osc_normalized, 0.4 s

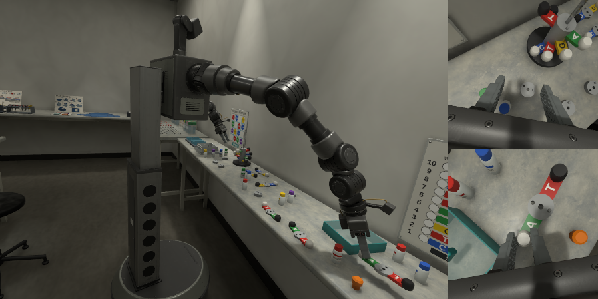R 281 -877 61, 21 -35 -91, -86 -50 0, 23. L 557 240 136, 33 -44 -84, -81 -59 -1, 58. Base. Camera -413 -1085 467, 57 79 -24, 82 -56 9

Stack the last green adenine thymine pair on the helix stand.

[0.168, 0.544, 0.198, -0.011, -0.002, 0.333, 0.75, 0.000, 0.000, 0.000, 0.000, 0.000, 0.000, -0.06, 0.000, 0.000, 0.000]
